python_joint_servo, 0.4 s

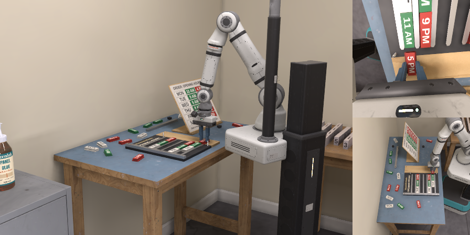R joints -39 27 142 0 11 107, 311 203 33, 0 0 -100, 92 38 0, 23. Torso joints 545. Base. Camera -1413 1517 669, 81 -54 -24, -55 -83 0
arm.servo_j([-0.680, 0.478, 2.476, -0.008, 0.193, 1.865])
arm.gripper.move(0.023)
torso.move(0.545)
base.move(0.000, 0.000, 0.000)

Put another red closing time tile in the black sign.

arm.servo_j([-0.733, 0.491, 2.459, -0.004, 0.197, 1.913])
arm.gripper.move(0.000)
